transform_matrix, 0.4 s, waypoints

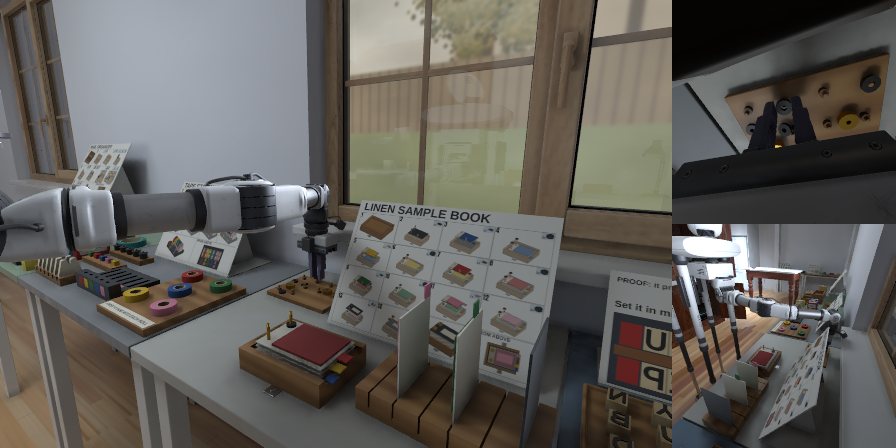R 921 79 40, 0 1 -100, 1 -100 -1, 19. Base. Camera 222 -593 392, 74 64 -21, 65 -76 -1
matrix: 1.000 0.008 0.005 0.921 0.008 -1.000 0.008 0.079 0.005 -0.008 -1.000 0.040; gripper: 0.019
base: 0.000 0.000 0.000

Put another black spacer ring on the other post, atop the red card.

matrix: 0.988 -0.154 0.008 0.885 -0.154 -0.988 0.005 0.056 0.007 -0.006 -1.000 0.063; gripper: 0.015
